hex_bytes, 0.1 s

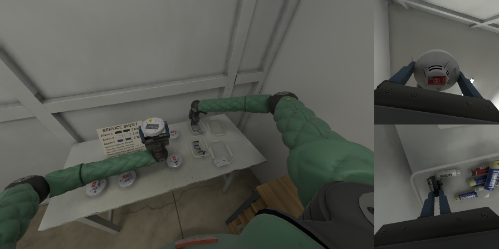R 49 722 813, -11 97 24, 32 26 -91, 13. L -147 380 397, 0 -100 0, -96 0 -29, 99. Base. Head -17 42. Camera 759, 0 68 74, 100 0 0

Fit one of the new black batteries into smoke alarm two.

7F97BF735800800800FFF800800800800800800305800800800800800
